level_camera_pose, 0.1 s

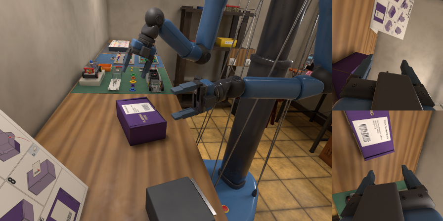R -116 254 777, -34 93 -15, -85 -37 -37, 78. L 49 260 518, -89 14 -43, -11 -99 -8, 80. Base. Camera 441, 3 48 88, 100 -7 0
R471563444466593485415463463078 L512565379411514457489401492080 B500500500

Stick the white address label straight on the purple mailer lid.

R467559450466593485415463463083 L512565380
